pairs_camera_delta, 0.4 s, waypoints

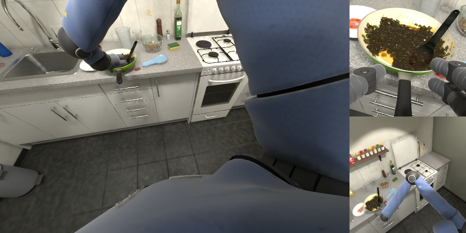R -359 -313 690, -25 -36 90, 92 -38 10, 60, tips 0 -42 177, 15 41 178, -15 41 178. Base. Camera 514, 0 -58 -82

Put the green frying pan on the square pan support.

position x=-1 y=+23 z=+61 rotation rx=-0.1 ry=-0.4 rz=-0.3 grip=-1 index index_x=+0 index_y=+0 index_z=+0 middle middle_x=+0 middle_y=+0 middle_z=+0 | base forward=+0 left=+0 turn_left=+0.0
